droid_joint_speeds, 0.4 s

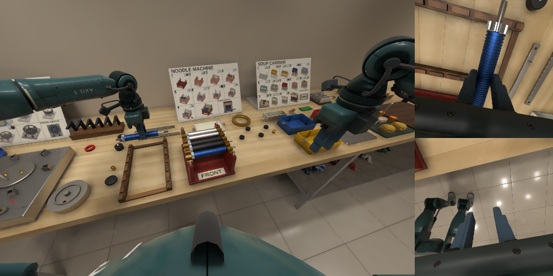R joints 90 69 -70 117 -80 108 34, 377 -309 224, -1 1 -100, 26 -96 -1, 32. L joints 102 41 -109 79 -79 81 -39, 545 262 122, 0 1 -100, 96 27 0, 24. Torso joints 436. Base. Head 0 42. Camera 113 0 490, 74 0 -67, 0 -100 0

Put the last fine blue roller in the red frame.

[0.00, 0.00, 0.00, 0.00, 0.00, 0.00, 0.00, 0.71, 0.17, 0.00, -0.04, 0.22, -0.02, -0.02, 0.21, 1.00, 0.001, 0.000, 0.000, 0.000, 0.00, 0.00]
